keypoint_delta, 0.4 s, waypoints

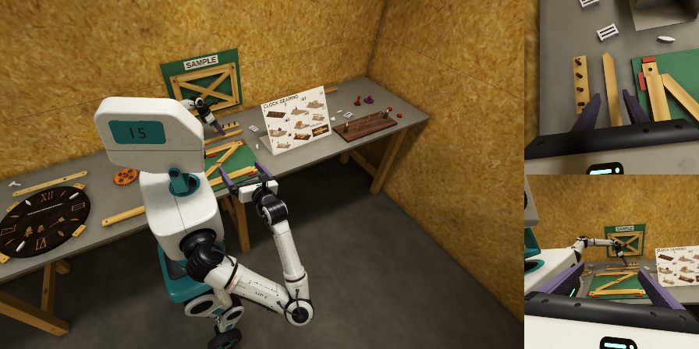R -99 676 669, -46 16 87, 88 21 43, 128. L -279 1001 1318, 38 91 18, 43 -1 -90, 52. Base. Camera 1063, -2 73 68, 100 3 0

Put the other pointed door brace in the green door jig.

R500500500 L500545497499500501499500501 B500500500
